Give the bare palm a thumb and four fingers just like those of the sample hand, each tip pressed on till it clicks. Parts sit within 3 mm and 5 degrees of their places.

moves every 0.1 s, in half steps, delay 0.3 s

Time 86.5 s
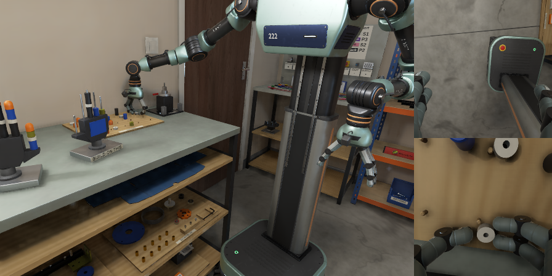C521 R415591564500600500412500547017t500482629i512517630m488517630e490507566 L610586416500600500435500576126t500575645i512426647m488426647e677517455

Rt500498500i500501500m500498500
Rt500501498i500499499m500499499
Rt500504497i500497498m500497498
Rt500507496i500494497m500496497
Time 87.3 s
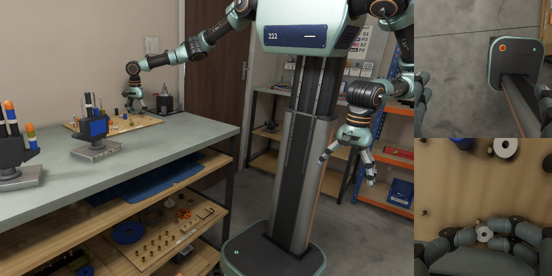C521 R415591564500600500412500547010t500485628i512513630m488512630e490506566 L609586416500600500435501576126t500575645i512426647m488426647e677517455

R500472494
R501460480
R502460458500502502500
R501460434502504502500
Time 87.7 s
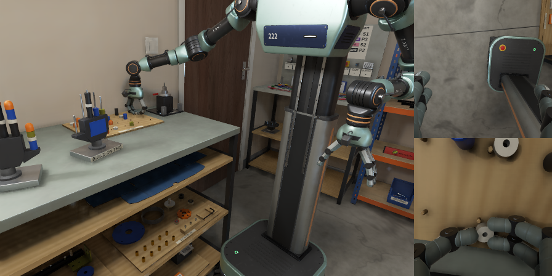C521 R415589564500600500412500547009t500486628i512513630m488512631e490505568 L609586416500600500435501576126t500575645i512426647m488426647e677517455

R499458420502506502500
R496452410502508502500
R496450406502508502500i500493497m500494496
R496450402502506502500
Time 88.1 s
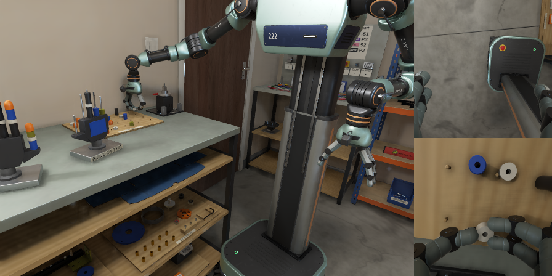C521 R414581554499600501413499548009t500486628i512513630m488512631e490504569 L610586416500600500435501576126t500575645i512426647m488426647e677517455

R496450400502506502500
R496450400500506502500
R496450400500506502500
R496452402502506502500
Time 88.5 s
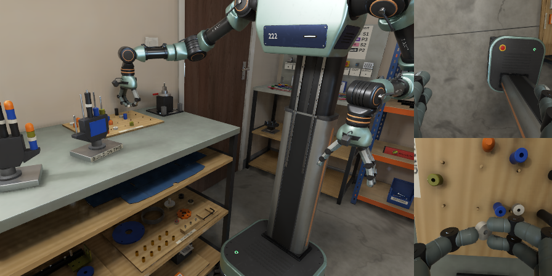C521 R413571534497600502415497553008t500487628i512512631m488512630e488509561 L609586416500600500435501576126t500575645i512426647m488426647e677517455

R496454402502506502500
R496452400502506502500
R498452400502504502500
R498452400502504502500
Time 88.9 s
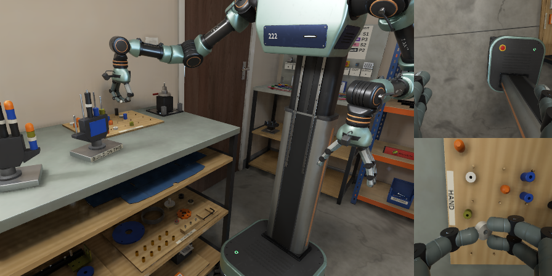C521 R411562513496600503418495557008t500487628i512512631m488512630e484514545 L609586416500600500435501576126t500575645i512426647m488426647e677517455

R498452400502504502500
R498454402500504502500
R500454400500504502500
R502454402502504502500
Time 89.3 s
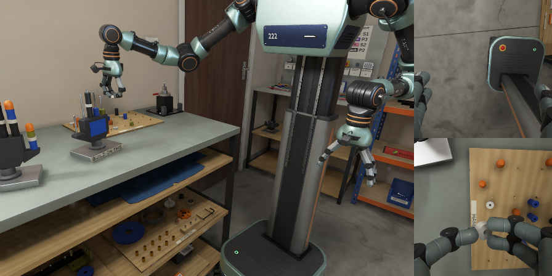C521 R410552492495600505420493559008t500486628i512512631m488512630e480514524 L609586416500600500435501576126t500575645i512426647m488426647e677517455

R504452402502504502500
R506456406500504502500
R507462416500504502500
R507468428
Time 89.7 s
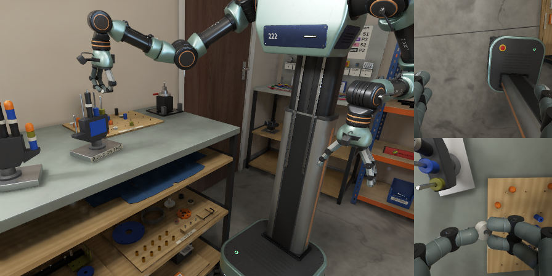C521 R410544474494600505421492561008t500486628i512512631m488512630e479510509 L609586416500600500435501576126t500575645i512426647m488426647e677517455

R508474444
R505482462500500502500t500505499i500492495m500493496
hold
R502498498
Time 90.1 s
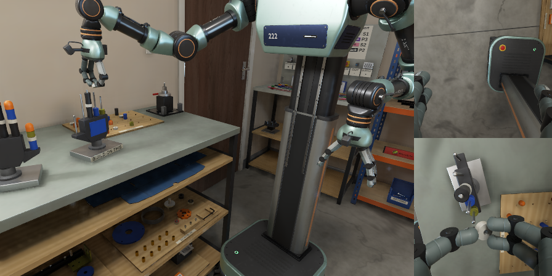C521 R411536454494600506423491563008t500486628i512512631m488512631e479500491 L609586415500600500435500576126t500575645i512426647m488426647e677517455

hold
hold
hold
hold
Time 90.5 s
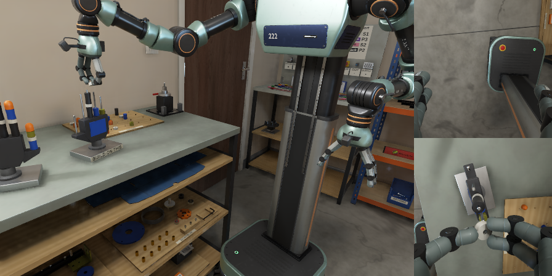C521 R411534451493600506423491563008t500486629i512512631m488511630e479499489 L610586416500600500435500576126t500575645i512426647m488426647e677516455

R502498504
hold
hold
hold
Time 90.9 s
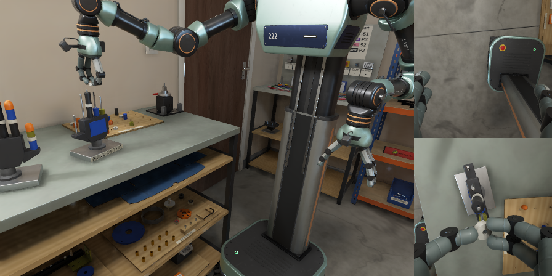C521 R411534451493600506423491563008t500486629i512512631m488511630e479499489 L610586416500600500435500576126t500575645i512426647m488426647e677516455

R506500508510502508500
R510502512519504519500
R514502513523504523500
R512500510525504523500
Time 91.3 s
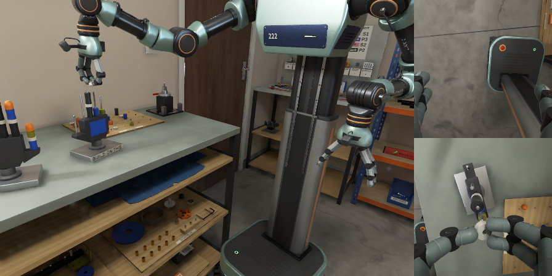C521 R411534452491599508424488564008t500486629i512512631m488511630e480500489 L609586416500600500435500576126t500575645i512426647m488426647e677516455

R510502512525504523500
R508504512523504523500
R509510514517504517500
R509512514512502510500
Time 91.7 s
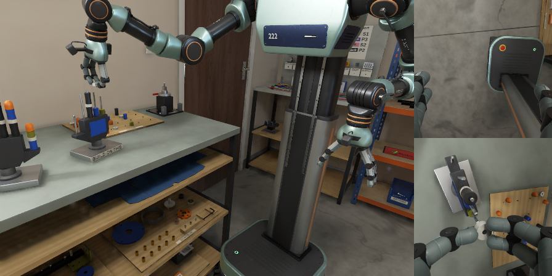C521 R413535455475594526430465562008t500486629i512512631m488511630e486507486 L610586416500600500435500576126t500575645i512426647m488426647e677517455

R506508512
hold
hold
hold
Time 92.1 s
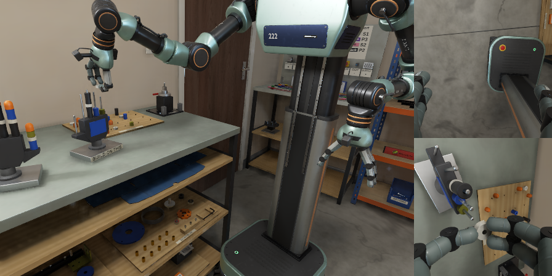C521 R414537457468588534434453559008t500486630i512512631m488511630e491512485 L610586416500600500435500576126t500575645i512426647m488426647e677517455

hold
R500514498500500502500
R500528498
R500528500500500502500
R500520500
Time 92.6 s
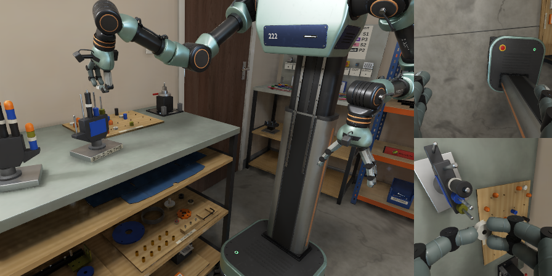C521 R413538457468588534435453559008t500486630i512512631m488511630e491512485 L610586416500600500435500576126t500575645i512426647m488426647e677517455

R502512500
R502508502
R502506502
R502504502
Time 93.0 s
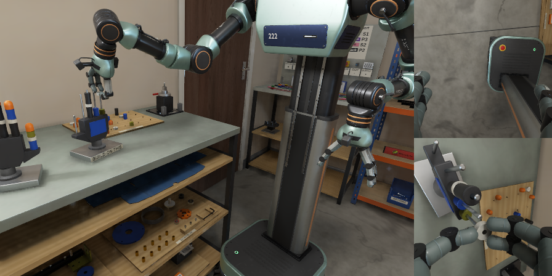C521 R413544457467588535435452559008t500486630i512512631m488511630e492514485 L609586416500600500435500576126t500575645i512426647m488426647e677517455

R502504502
R502504502
hold
hold
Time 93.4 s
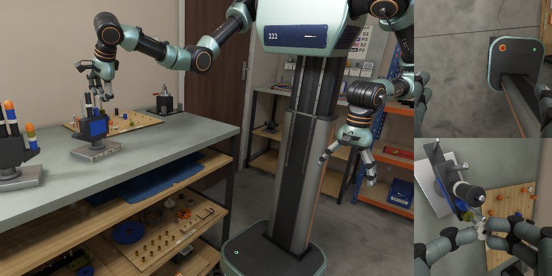C521 R413545457467588534435452559008t500486630i512512631m488511630e492514486 L610586416500600500435500576126t500575645i512426647m488426647e677517455

hold
R502512502
R502526502
R502536502
R502534500
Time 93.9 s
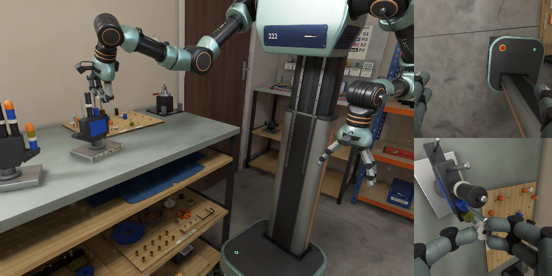C521 R413546457467588534435452559008t500486630i512512631m488511630e493514486 L610586416500600500435500576126t500575645i512426647m488426647e677517455

R502528500
R502518502
R502508502
hold
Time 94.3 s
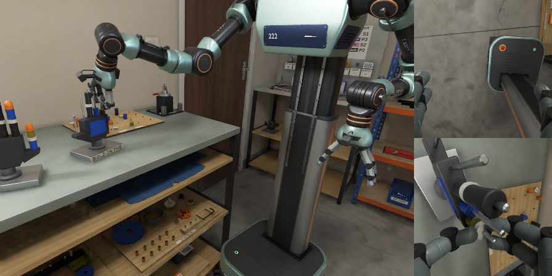C521 R413553457467588535435452559008t500486630i512512631m488511630e494516486 L609586416500600500435500576126t500575645i512426647m488426647e677517455

hold
Rt500503499i500496498m500497498
Rt500500501i500499500m500499500
Rt500498500i500502500m500502500
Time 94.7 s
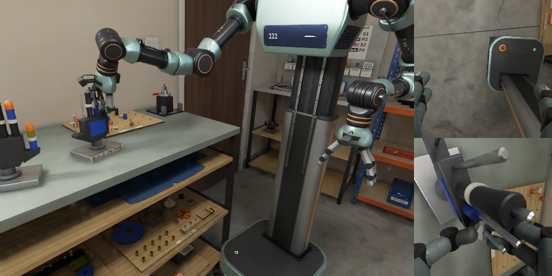C521 R414555457467588534435452559008t500486629i512512631m488511630e494516487 L610586416500600500435500576126t500575645i512426647m488426647e677517455

R500500502t500497500i500503500m500503500
Rt500495500i500504500m500504500
Rt500494501i500505500m500506500
Rt500495501
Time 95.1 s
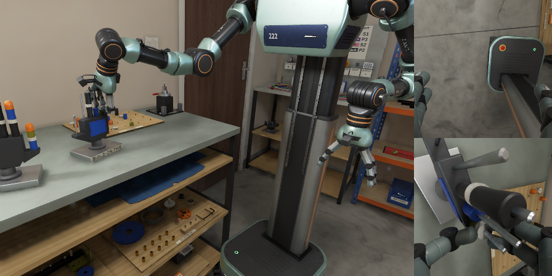C521 R414555457467588534435452559010t500485629i512513631m488512631e494516487 L610586416500600500435500576126t500575645i512426647m488426647e677517455

Rt500498500
hold
hold
R502482502
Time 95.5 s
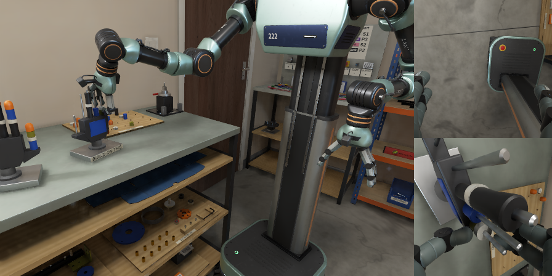C521 R413555457467588534435452559022t500479630i512518631m488518631e494516487 L609586416500600500435500576126t500575645i512426647m488426647e677517455

R502458502
R502446508496500498500
R505458518492500494500
R504484538488500490500
R500514558485498483500
